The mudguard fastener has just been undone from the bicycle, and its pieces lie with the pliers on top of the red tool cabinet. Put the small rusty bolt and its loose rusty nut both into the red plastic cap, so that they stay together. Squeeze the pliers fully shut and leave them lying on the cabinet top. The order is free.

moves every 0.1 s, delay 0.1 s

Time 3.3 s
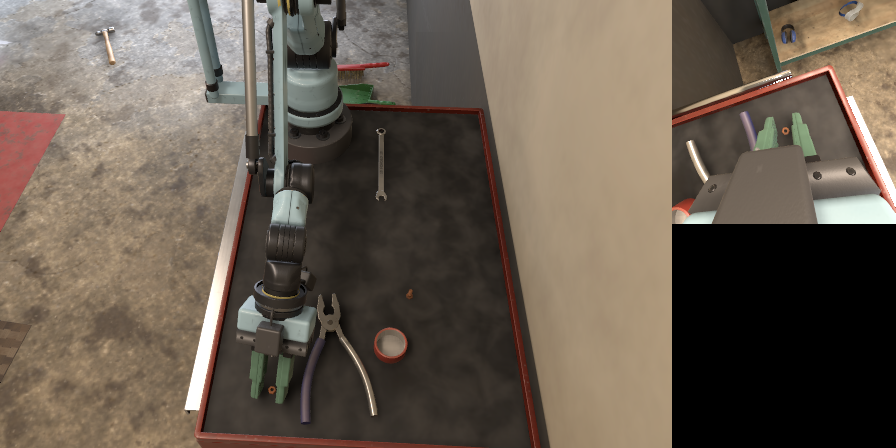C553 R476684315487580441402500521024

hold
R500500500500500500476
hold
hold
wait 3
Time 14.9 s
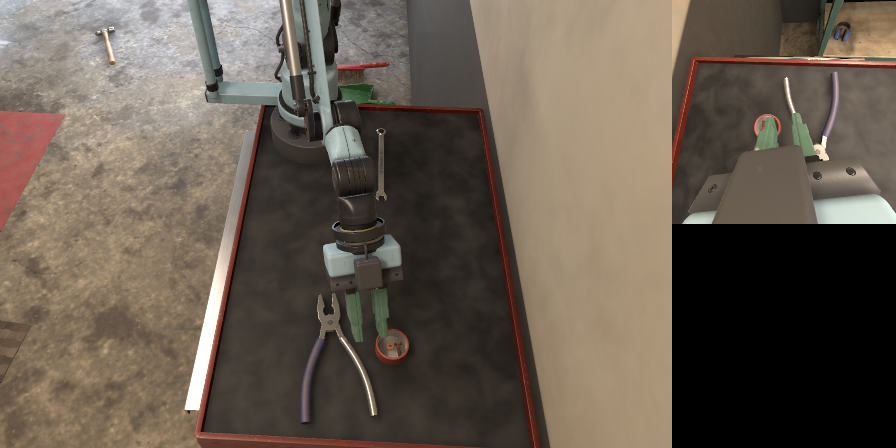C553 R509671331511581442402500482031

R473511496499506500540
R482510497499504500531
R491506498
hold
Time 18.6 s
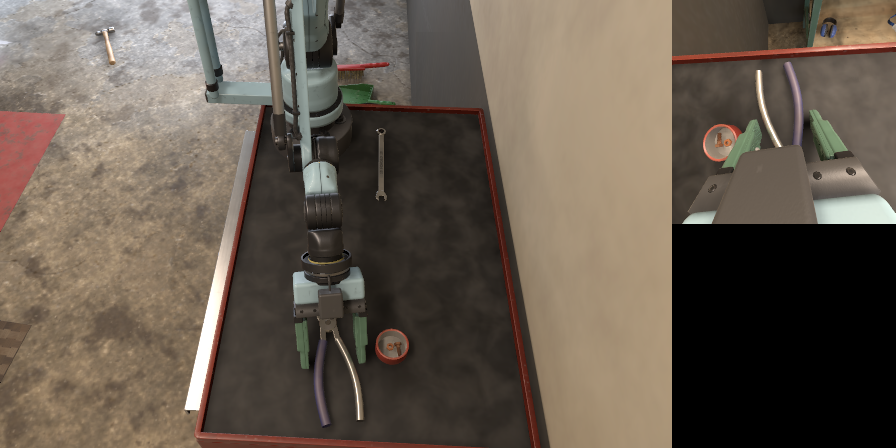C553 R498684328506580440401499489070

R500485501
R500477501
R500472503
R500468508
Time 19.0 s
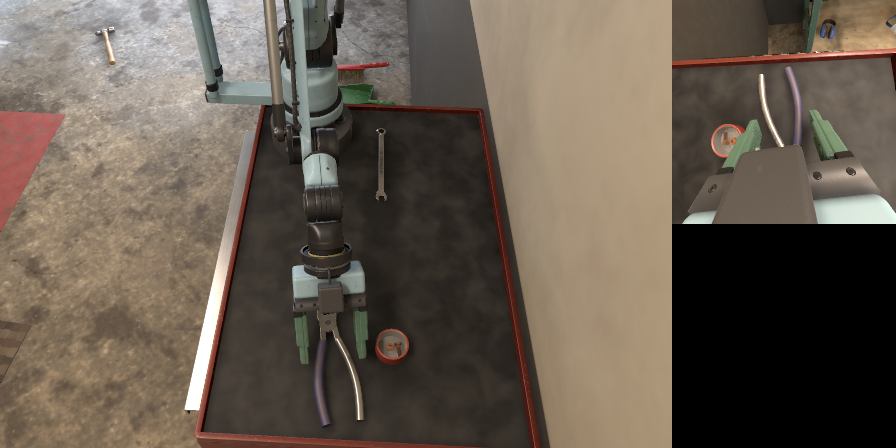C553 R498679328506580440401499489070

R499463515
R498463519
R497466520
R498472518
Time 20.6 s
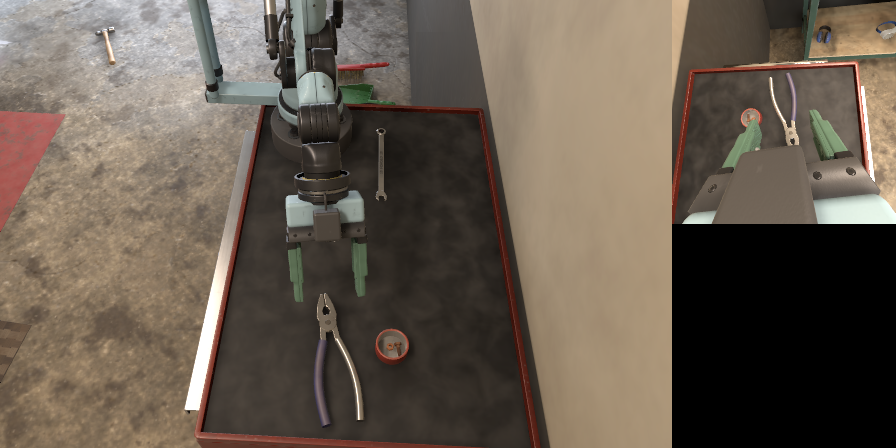C553 R497655339506580440401499489070

done
